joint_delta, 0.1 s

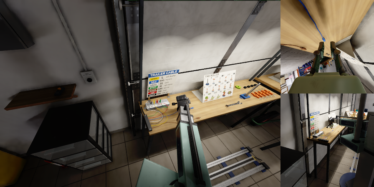R joints -7 85 44 49 -32 -57 -90, 719 -18 87, 54 -38 -76, 83 39 40, 19. Torso joints 614. Base. Camera 31 199 807, 66 25 -71, 35 -93 0

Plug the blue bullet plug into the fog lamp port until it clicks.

R500478514514431469445500 B500500500
